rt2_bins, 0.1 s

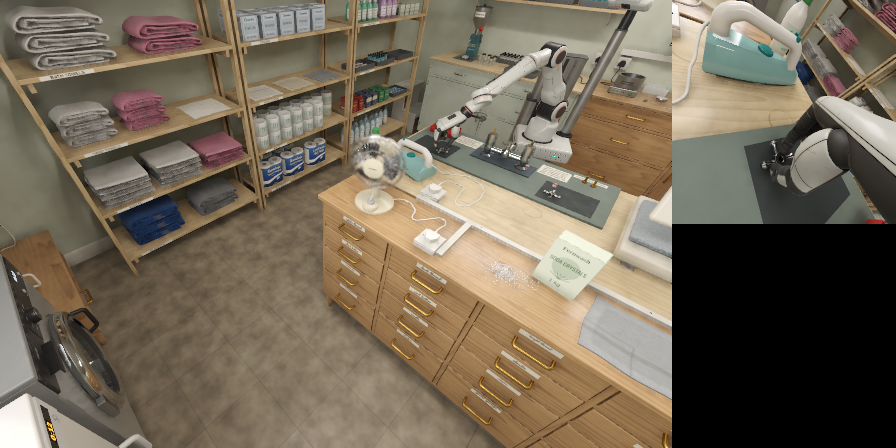R 584 -495 896, 0 -1 -100, 43 -90 0, 9, tips 22 44 176, 22 83 178, 10 64 89, -14 61 80, -31 60 72. Base. Camera 2167 -401 1662, -69 -30 -66, -42 91 2

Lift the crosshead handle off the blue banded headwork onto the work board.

0 128 128 129 128 128 128 255 127 119 130 127 137 130 128 128 128 128 128 128 128 128 128 128 128 128
